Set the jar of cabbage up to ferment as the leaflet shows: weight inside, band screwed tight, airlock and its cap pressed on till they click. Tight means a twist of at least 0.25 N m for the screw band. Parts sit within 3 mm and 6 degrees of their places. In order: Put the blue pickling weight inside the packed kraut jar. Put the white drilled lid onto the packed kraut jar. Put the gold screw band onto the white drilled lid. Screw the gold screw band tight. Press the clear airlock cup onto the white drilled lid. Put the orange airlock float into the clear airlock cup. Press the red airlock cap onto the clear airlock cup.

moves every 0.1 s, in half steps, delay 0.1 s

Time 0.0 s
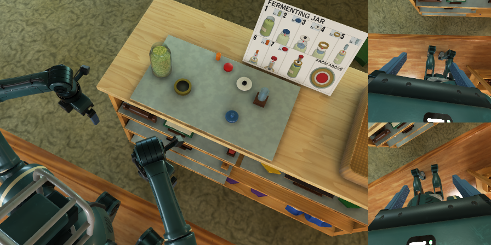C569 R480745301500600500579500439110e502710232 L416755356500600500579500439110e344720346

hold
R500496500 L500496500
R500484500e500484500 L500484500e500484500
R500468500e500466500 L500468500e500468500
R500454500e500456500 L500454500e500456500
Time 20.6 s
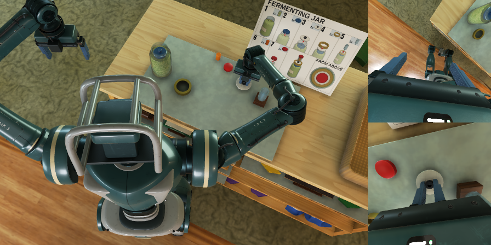C569 R566820423500600500592500461019e586742354 L408728392500600500600500498110e356692341

R434430513
R423428515500498500500e478464527
R418430514500498500500
R418432514500496500500
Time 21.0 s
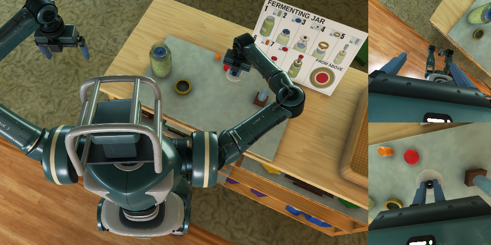C569 R551806426500600501593500463019e582736359 L408728392500600500600500498110e356692341

R417436517
R415438518500496500500
R412440517
R411442517500496500500
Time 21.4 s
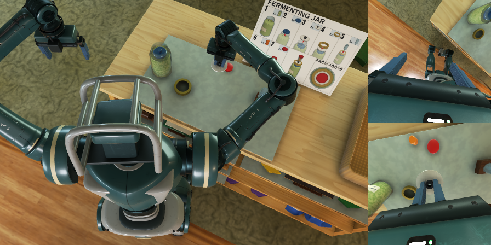C569 R533792430500600501594500465019e574730367 L408728392500600500600500498110e356692341

R411444519e443464542
R409448520498496501500
R407452519
R405458519500496500500
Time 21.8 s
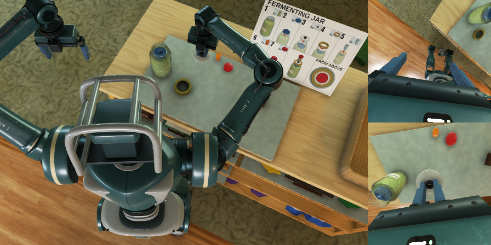C569 R514781434500600500594500467019e561724376 L408728392500600500600500498110e356692341

R403462520
R399472521
R397482520500498500500
R397498522
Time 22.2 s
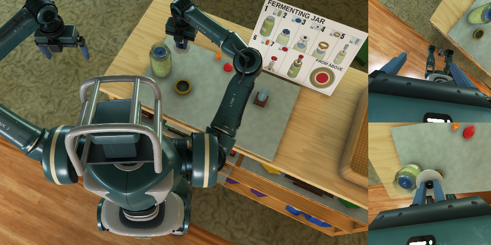C569 R493775438501600500595499469019e544721384 L408728392500600500600500498110e356692341

R403512520501498502500e414504527
R425522516
R451524511
R477518506
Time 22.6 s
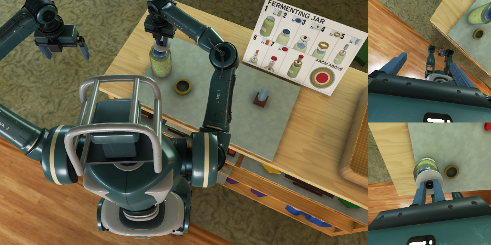C569 R477779442500600500595500469019e530723388 L408728392500600500600500498110e356692341

R492506501
hold
hold
hold
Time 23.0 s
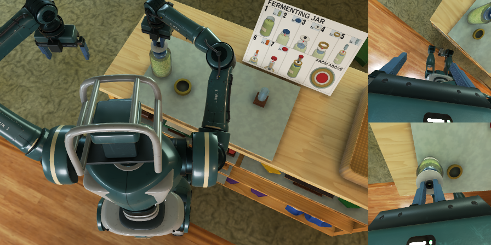C569 R476779442500600500595500469019e529723388 L408728392500600500600500498110e355692341

hold
hold
R503500501
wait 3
R499502498
R499506498
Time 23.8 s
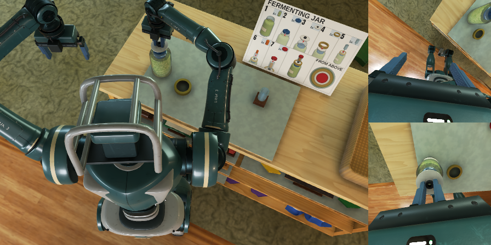C569 R477779442500600500595500469019e529724388 L408728392500600500600500498110e355692341

R500510500
R500512500
R500512500
R500510500
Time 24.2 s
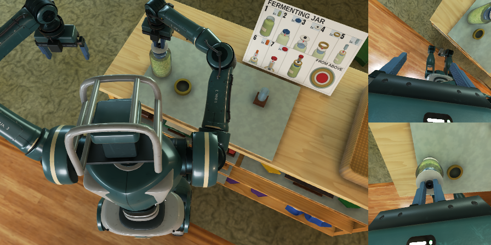C569 R477782442500600500595500469019e529725388 L408728392500600500600500498110e355692341

R500510500
R500512500
R500512500
R500508500
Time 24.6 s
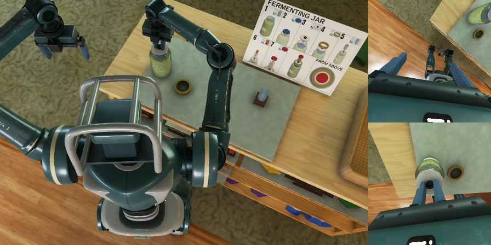C569 R477784442500600500595500469019e530726389 L408728392500600500600500498110e355692341

R500506500
R500508500
R500512500
R500500500
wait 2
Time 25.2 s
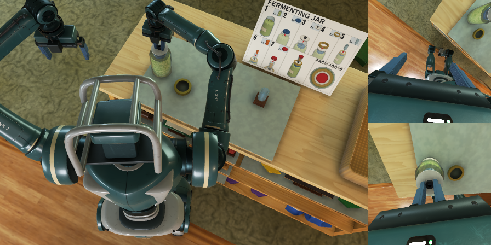C569 R477784442500600500595500469019e530726389 L408728392500600500600500498110e355692341

hold
hold
hold
R500500500500500500510
R500500500500500500509
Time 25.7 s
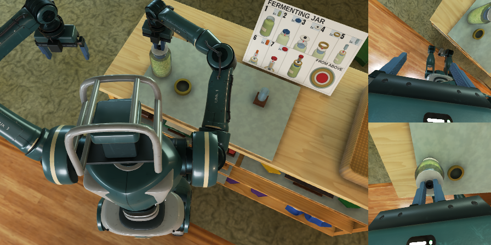C569 R477784442500600500595500469023e530726389 L408728392500600500600500498110e355692341

hold
hold
R503492497500500500508
R509470490500498500500
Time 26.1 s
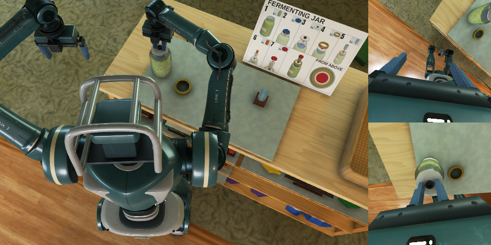C569 R477784441500600500595500469033e530726389 L408728392500600500600500498110e355692341

R524450477500496500524
R545444454500492500500
R562462437499488498534
R571496430499486498500
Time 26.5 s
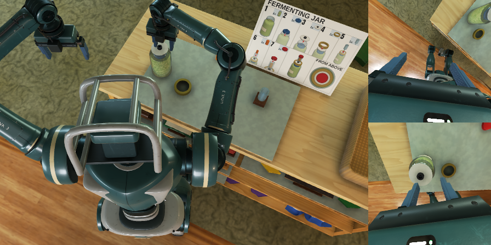C569 R485774433500600501597500475062e542720384 L408728392500600500600500498110e355692341

R567534433500484500536
R556566444498484501500
R542588457498484501500e553532483
R530602470497486499500e535536492
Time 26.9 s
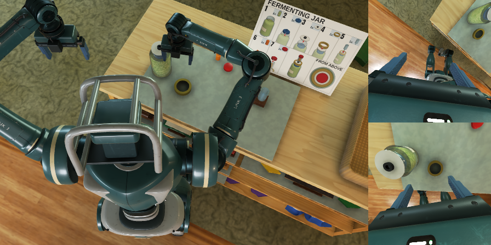C569 R497786421500600500599500486098e557724378 L408727392500600500600500498110e355692341

R520606480500486500500e520544501
R512608487500488500500e511548507
R507598491500490500500e501544510
R503578497e497534510
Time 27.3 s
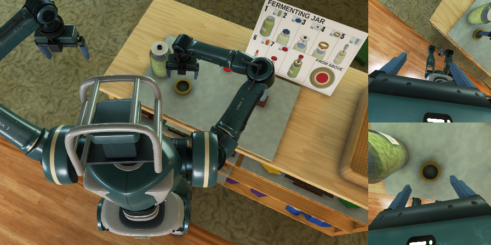C569 R500807418500600500600500494098e560733379 L408727392500600500600500498110e355692341

R501552497
R500524500
hold
hold
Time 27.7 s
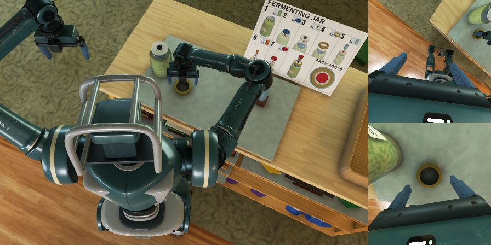C569 R500814418500600500600500495098e560736380 L408728392500600500600500498110e355692341

R499518503
R500536506500500500494
R502548506
R501548504500500500489
